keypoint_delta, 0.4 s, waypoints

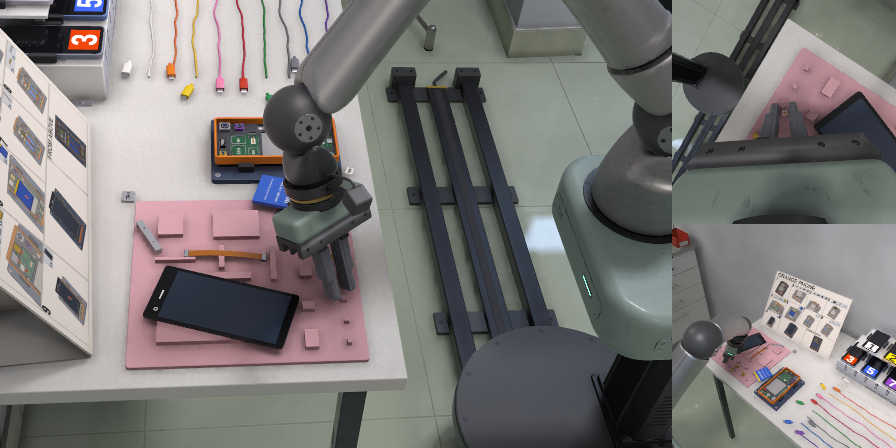R 76 894 750, 28 91 -31, -73 0 -68, 14. Camera 918, 6 72 69, 100 -8 0

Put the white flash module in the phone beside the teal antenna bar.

R500505500
